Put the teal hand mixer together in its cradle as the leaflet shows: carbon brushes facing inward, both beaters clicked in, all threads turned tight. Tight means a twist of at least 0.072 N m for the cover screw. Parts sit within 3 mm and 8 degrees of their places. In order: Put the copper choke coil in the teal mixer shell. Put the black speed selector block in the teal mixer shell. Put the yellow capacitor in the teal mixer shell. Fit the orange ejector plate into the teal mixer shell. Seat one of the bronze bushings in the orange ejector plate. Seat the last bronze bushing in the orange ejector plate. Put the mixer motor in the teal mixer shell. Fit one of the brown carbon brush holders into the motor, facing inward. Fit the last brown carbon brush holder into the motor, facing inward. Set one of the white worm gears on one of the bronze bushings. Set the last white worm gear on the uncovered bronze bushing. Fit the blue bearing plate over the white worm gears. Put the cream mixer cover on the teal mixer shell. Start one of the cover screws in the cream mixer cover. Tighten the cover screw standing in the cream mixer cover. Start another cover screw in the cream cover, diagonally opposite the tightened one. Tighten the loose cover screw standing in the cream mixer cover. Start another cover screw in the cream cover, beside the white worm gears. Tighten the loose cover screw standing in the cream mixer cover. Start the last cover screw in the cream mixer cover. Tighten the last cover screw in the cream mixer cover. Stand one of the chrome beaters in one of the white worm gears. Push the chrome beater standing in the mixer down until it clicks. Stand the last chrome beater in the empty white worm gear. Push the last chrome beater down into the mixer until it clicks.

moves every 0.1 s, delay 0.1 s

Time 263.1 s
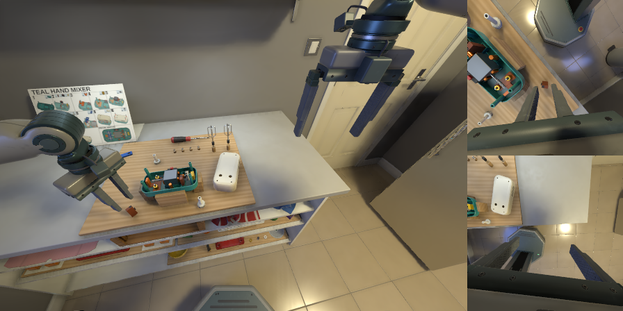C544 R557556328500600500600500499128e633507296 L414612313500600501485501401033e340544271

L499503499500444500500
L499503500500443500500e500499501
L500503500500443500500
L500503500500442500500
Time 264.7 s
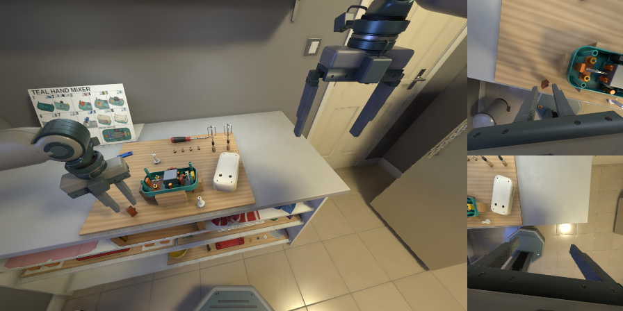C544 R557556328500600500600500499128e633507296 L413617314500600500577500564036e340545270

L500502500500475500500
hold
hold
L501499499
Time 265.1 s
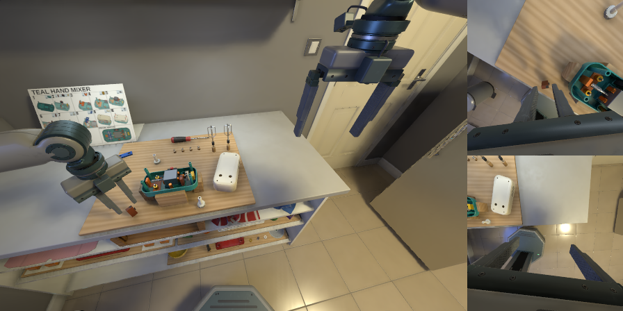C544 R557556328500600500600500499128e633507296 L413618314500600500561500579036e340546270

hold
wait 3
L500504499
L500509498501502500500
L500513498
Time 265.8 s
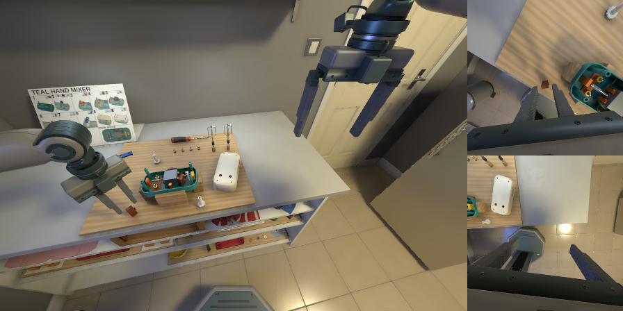C544 R557556328500600500600500499128e633507296 L413619314500600500561500579036e340546270

L500513498
L500510499
L501508499
hold
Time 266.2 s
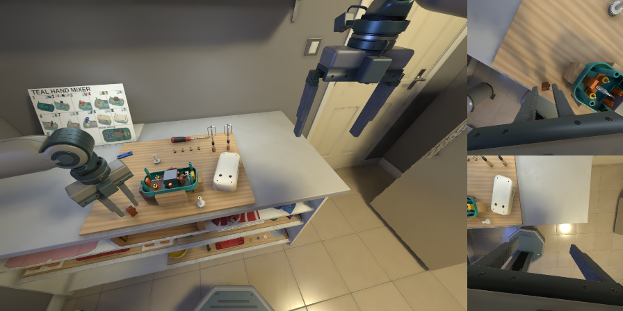C544 R557556328500600500600500499128e633507296 L413623314500600500562500578036e340548270

hold
hold
L500499499500500500464
hold
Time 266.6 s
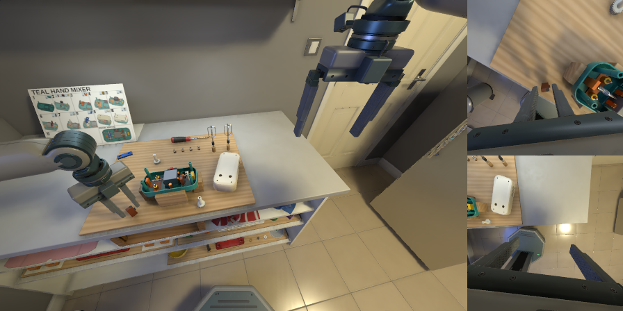C544 R557556328500600500600500499128e633507296 L413624314500600500562500578022e340548270

hold
hold
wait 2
L501490499
L501480499
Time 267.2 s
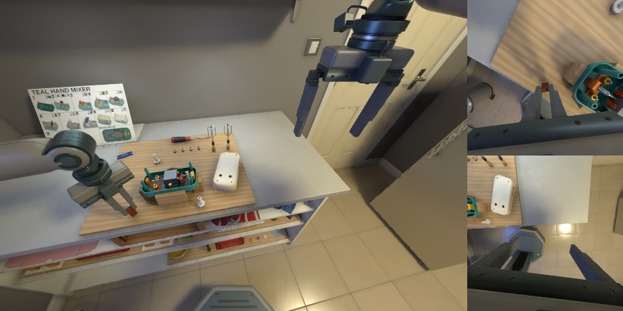C544 R557556328500600500600500499128e633507296 L413622314500600500562500578019e340548270

L501466499e501484499
L502456500500502500500e502481501
L506447503500508500500
L511442507499517500500
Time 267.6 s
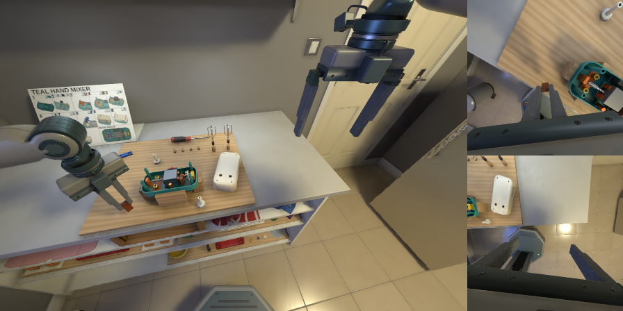C544 R556556328500600500600500499128e633507296 L413611314501600501564499577019e340543270

L517445512499528501500
L523451517499537501500
L528460521500545501500
L531468524500550500500e525476539
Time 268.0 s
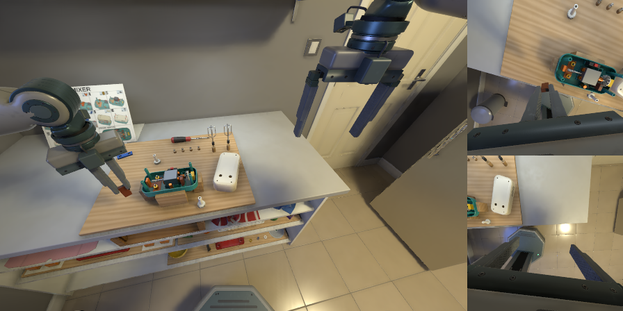C544 R557556328500600500600500499128e633507296 L419595319500600500587500549019e345535279

L533475525500553500500
L533481525500555500500
L534487525501555500500
L533492525501555499500
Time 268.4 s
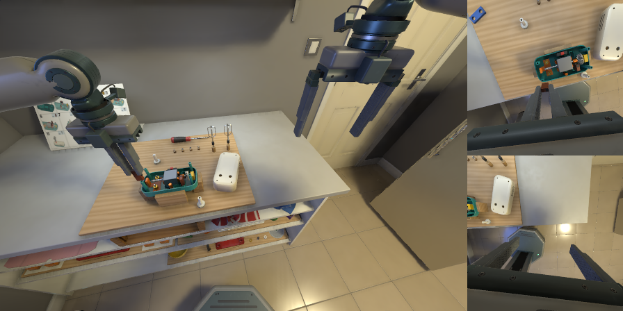C544 R556556327500600500600500499128e633507296 L430588327500600500600500491019e353529292

L533495526501555499500
L533499526500555500500e529499536
L533502526500555500500e530501535
L533506525501554500500e531504534
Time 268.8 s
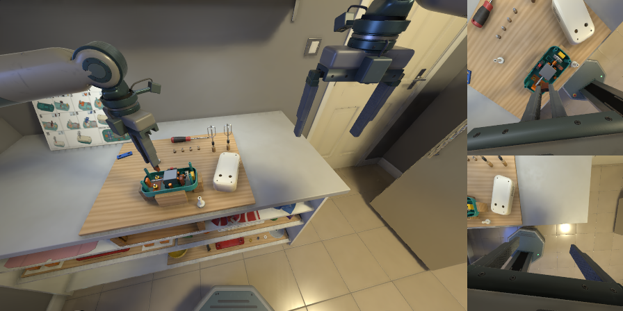C544 R556556327500600500600500499128e633507296 L440588336500600499577500436019e363529303

L531510524501551500500e528508531
L528513522501547499500
L523518517501538499500
L517522512501528499500
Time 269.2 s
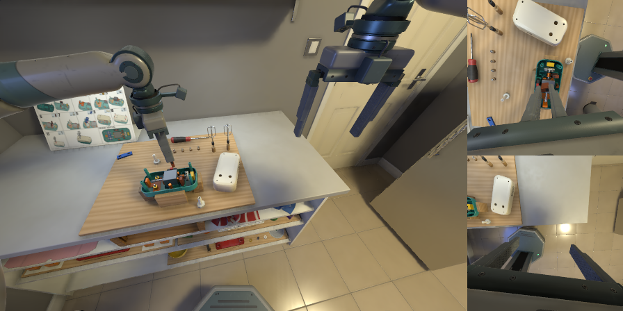C544 R556556327500600500600500499128e633507295 L449592343500600500534500406019e371532312

L510523507501517500500
L505522503
L502515500
hold
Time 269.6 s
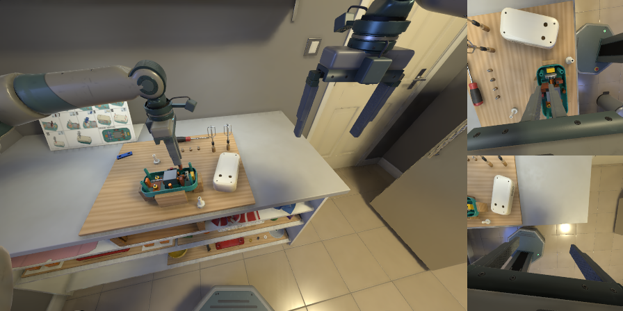C544 R556556327500600500600500499128e633507295 L452599345500600500520500402019e373536315

hold
hold
hold
L500504499
L499509499
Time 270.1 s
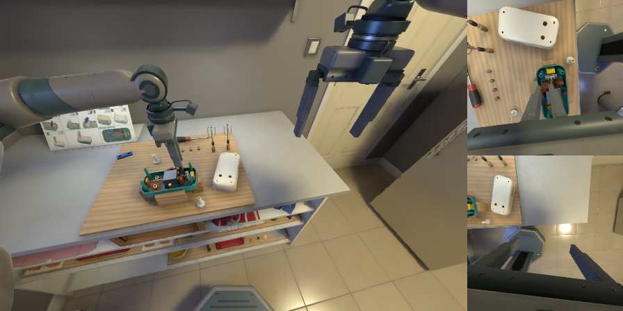C544 R556556327500600500600500499128e633507295 L452600345500600500520500402019e373537315

L499513499
L500513500
L500511499
L500509499
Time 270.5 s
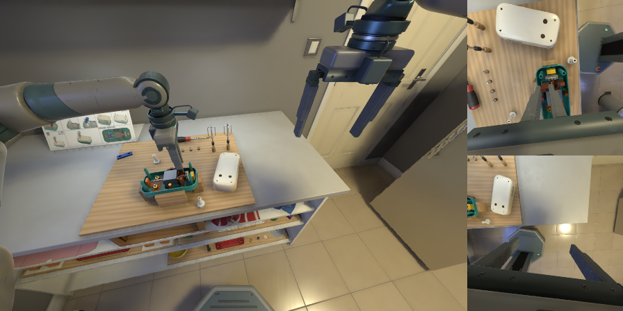C544 R556556327500600500600500499128e633507295 L452604345500600500520500402019e373539315

L500508499
L500507499
L500508499
L500509499
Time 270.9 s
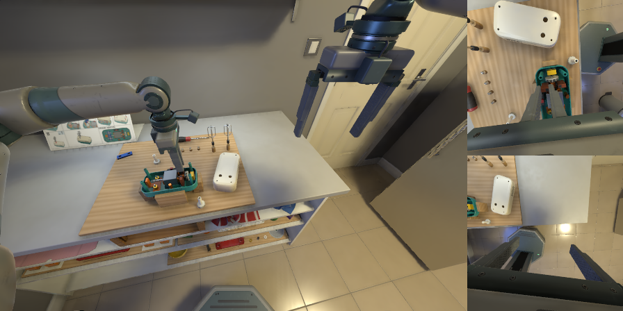C544 R556556327500600500600500499128e633507295 L452607345500600500520500402019e372541315

L500509499
L500507499
L500504499
hold
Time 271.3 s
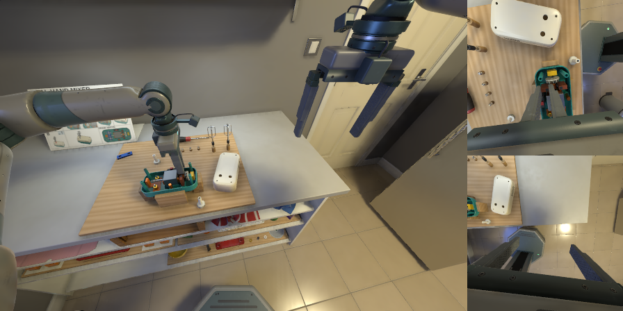C544 R556556327500600500600500499128e633507295 L452609346500600500520500402019e372542315

hold
hold
L500501499499500500510
L500501499499500500505
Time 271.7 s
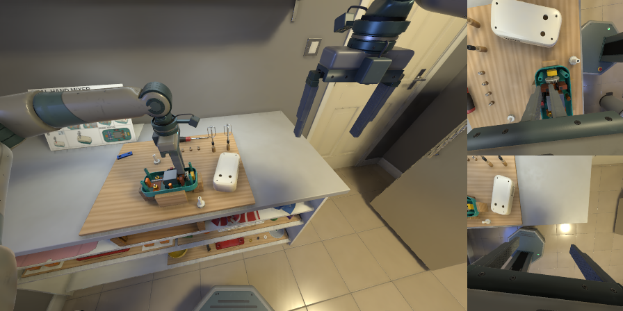C544 R556556327500600500600500499128e633507296 L452609346500600500520500402029e372542315

L500499499
L500490499e499494499
L498481500e500487498
L488476508501501500500
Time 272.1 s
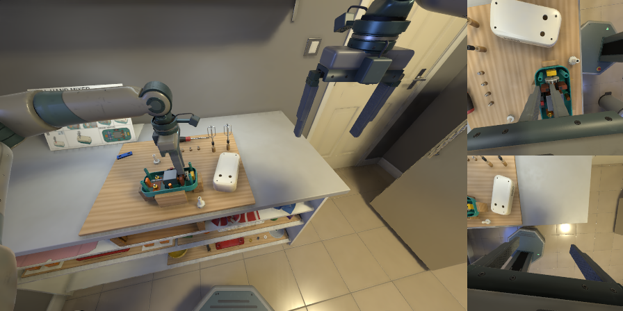C544 R556556327500600500600500499128e633507295 L451606346500600500519500402024e372541315

L475479518
L460489529
L450498537500501500500
L444507541
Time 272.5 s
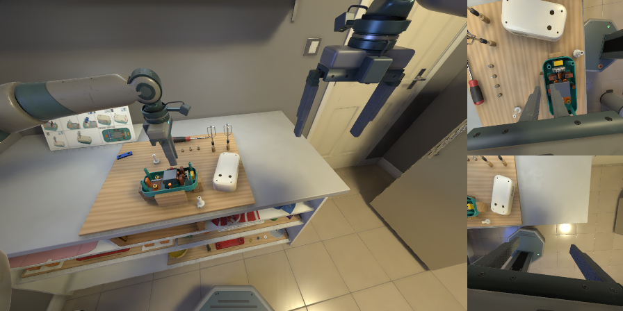C544 R556556327500600500600500499128e633507295 L440603355500600500518500402024e368539311

L442513542500501500503
L443517541e488512490
L445519539501501500500e492510493
L450520536501502501500
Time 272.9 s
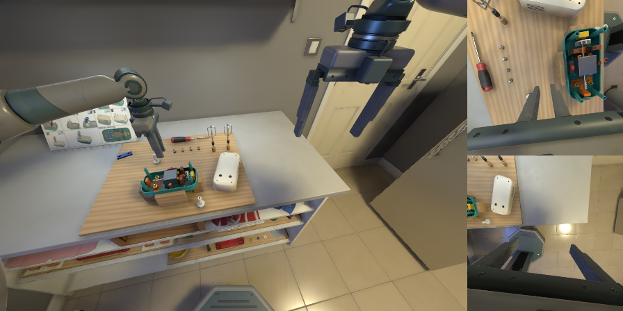C544 R557556327500600500600500499128e633507295 L422608369501600499517499402027e363543307

L457521532
L467522525
L476521518
L486515510
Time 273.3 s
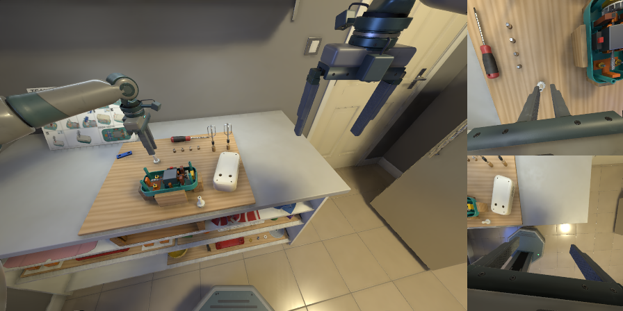C544 R556555327500600500600500499128e633507295 L412614376500600499516499401027e363546307

hold
hold
hold
hold
L501506500
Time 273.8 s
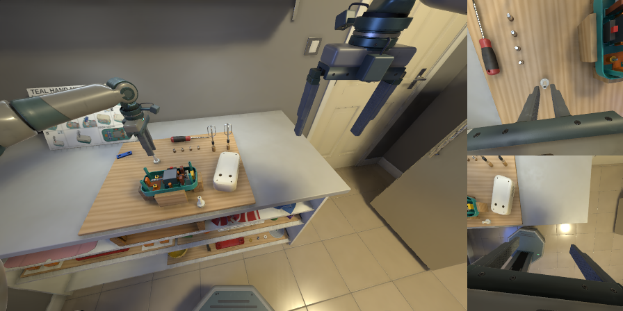C544 R556555327500600500600500499128e633507295 L410616378500600500516500401027e363547307

L501512500
L501517500
L501518500
L501516499
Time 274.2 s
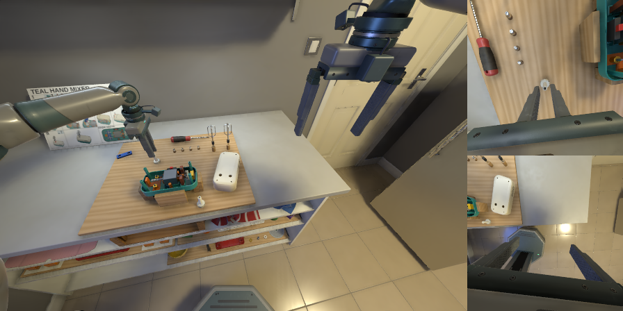C544 R557555327500600500600500499128e633507295 L410621378500600500516500401027e363549307

L501512499
hold
hold
L500500499
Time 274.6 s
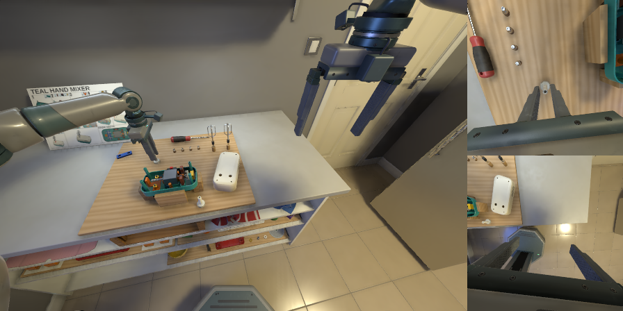C544 R556555327500600500600500499128e633507295 L411624378500600500516500401027e363551307

L500500499500500500473
hold
hold
hold
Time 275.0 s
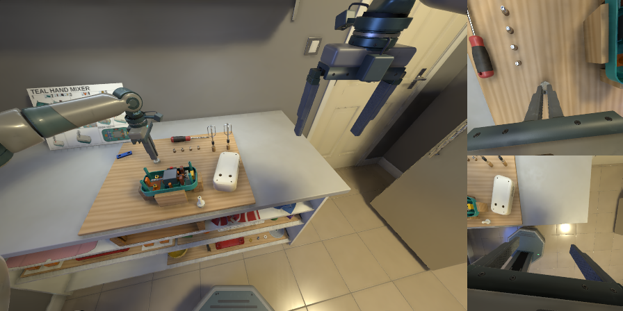C544 R556555327500600500600500499128e633507295 L410624378500600500516500401011e363551307

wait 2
L500489498
L501479497
L503465493e499483498
L506455486
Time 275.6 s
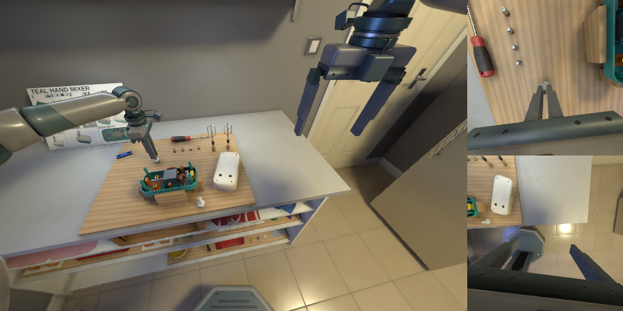C544 R556555327500600500600500499128e633507295 L411619377500600500516500401011e363549307

L511449475
L515447465
L519450455
L522454449
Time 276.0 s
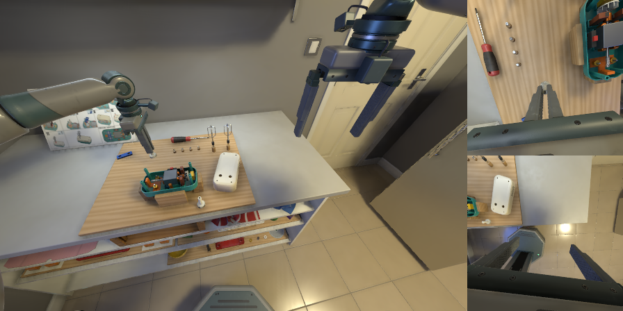C544 R557556327500600500600500499128e633507295 L415604368500600501516501401011e360542303

L525459444e490482485
L526465440e492481486
L527471437
L528478436
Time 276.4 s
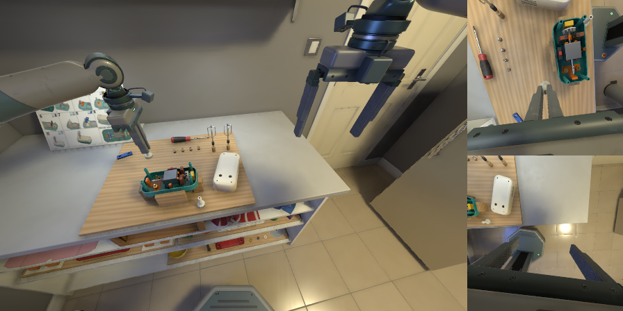C544 R557556327500600500600500499128e633507295 L422593353500600501516501401011e356536298

L527490438
L524502444
L517517460
L510527477499500499500
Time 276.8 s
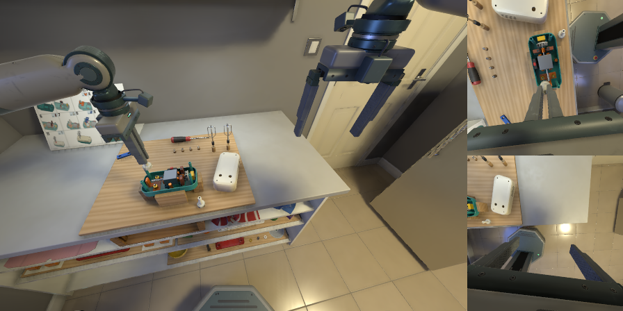C544 R556556327500600500600500499128e633507296 L430590334499600501516501401011e355535296

L504530490
L502526496e498510500
L501517498
hold
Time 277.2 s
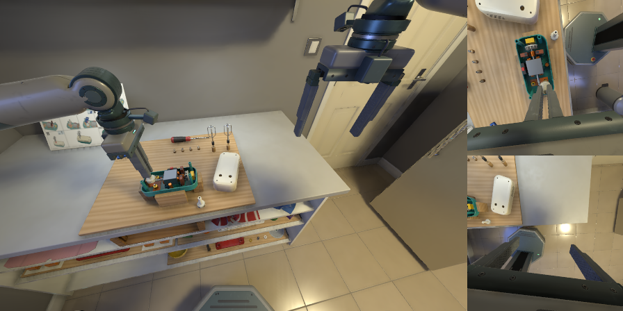C544 R557556327500600500600500499128e633507295 L431599331500600500516500401011e354539295

hold
hold
hold
L500503499
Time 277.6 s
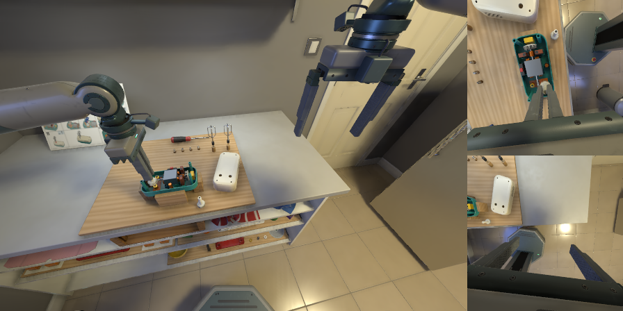C544 R556556327500600500600500499128e633507296 L431601331500600500516500401011e354539295

L500506500
L500508500
L500508499
L500508499
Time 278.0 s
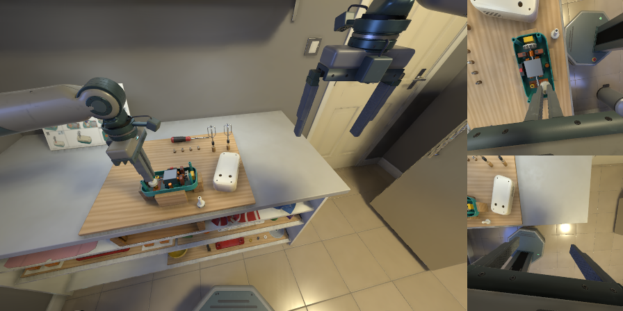C544 R556556327500600500600500499128e633507296 L431603331500600500516500401011e354540296

L500507499
L500506499
L500505499
hold
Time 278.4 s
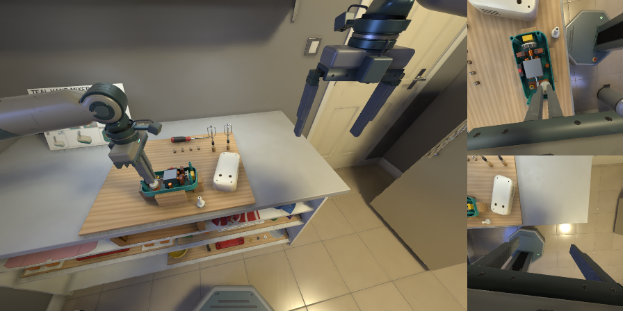C544 R556556327500600500600500499128e633507296 L431605331500600500516500401011e354541296

hold
hold
L500501499500500500510
L500501499500500500506
hold
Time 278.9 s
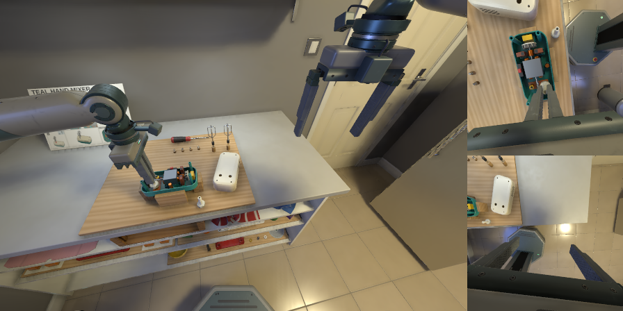C544 R556556327500600500600500499128e633507296 L431606331500600500516500401021e354541296

hold
L501494499
L501486499
L503476498
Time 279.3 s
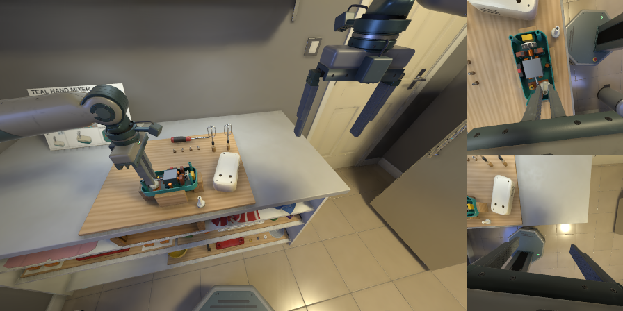C544 R556556327500600500600500499128e633507296 L431605331500600500516500401017e354541296

L507467497500501500500
L520467495500503500500
L537475492500505500500
L552489489500507500500e536484538
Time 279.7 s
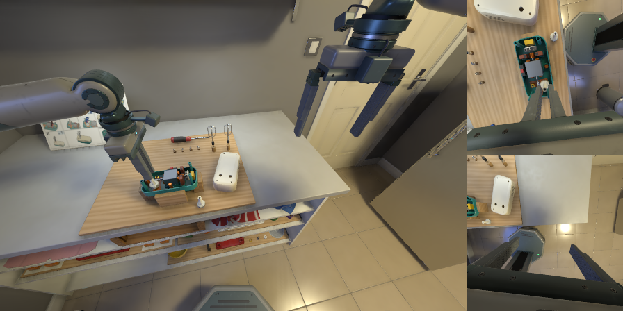C544 R557556327500600500600500499128e633507296 L436595330500600500514500401017e358536299

L560501487500508500500e543486543
L562511486500508500510
L559518486500508500500
L553522487500507500500
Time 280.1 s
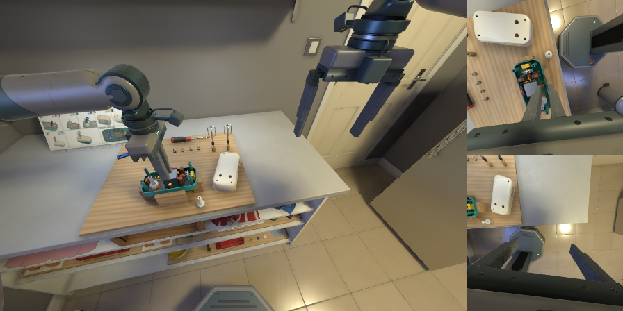C544 R556556327500600500600500499128e633507296 L453597327500600501506501400027e372532313

L544525489500506499500
L534526492500504499500
L524526494500503499500
L514521496
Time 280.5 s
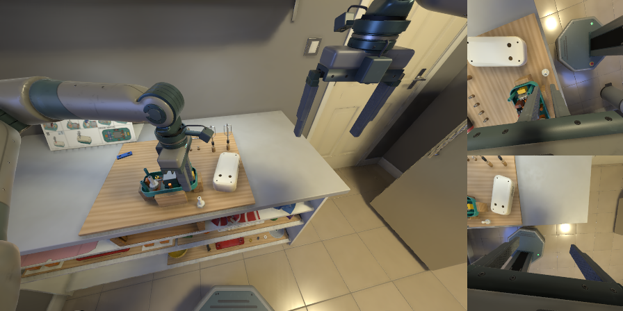C544 R556556327500600500600500499128e633507295 L467606323499600500499500400027e383536322

L507513497
hold
hold
hold
